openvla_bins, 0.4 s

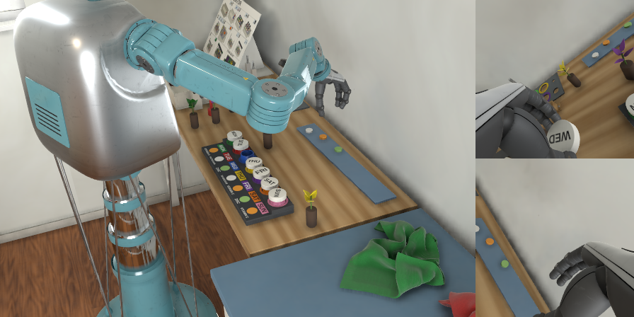R 259 -143 1620, 8 85 52, 78 -38 50, 54, tips 15 12 125, 21 81 125, 4 81 125. L -94 -224 1955, 7 85 52, -86 32 -40, 43, tips 15 -17 124, 21 -75 125, 3 -75 125. Base. Camera 983, -8 -85 -52

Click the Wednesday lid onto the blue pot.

128 128 128 128 128 128 143 128 128 128 128 128 128 128 128 128 162 165 75 130 146 139 76 128 128 128 128 128 128 128 128 128 128 128 128
